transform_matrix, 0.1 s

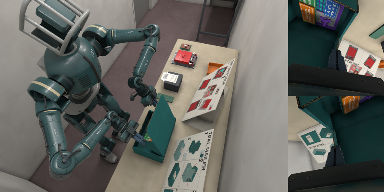R 485 -175 975, 89 -9 -46, 14 99 6, 2. L 483 42 995, 58 4 -81, -15 99 -6, 2. Base. Camera 666 -469 1833, -28 53 -80, 92 39 -6
right matrix: -0.445 0.135 0.885 0.485 0.113 0.989 -0.094 -0.175 -0.888 0.058 -0.456 0.975; gripper: 0.002
left matrix: -0.798 -0.148 0.584 0.483 -0.152 0.987 0.042 0.042 -0.583 -0.055 -0.810 0.995; gripper: 0.002
base: 0.000 0.000 0.000

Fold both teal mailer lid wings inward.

right matrix: -0.287 0.147 0.947 0.473 0.124 0.986 -0.115 -0.175 -0.950 0.084 -0.301 0.956; gripper: 0.000
left matrix: -0.686 -0.160 0.709 0.466 -0.178 0.983 0.050 0.042 -0.705 -0.092 -0.703 0.975; gripper: 0.000
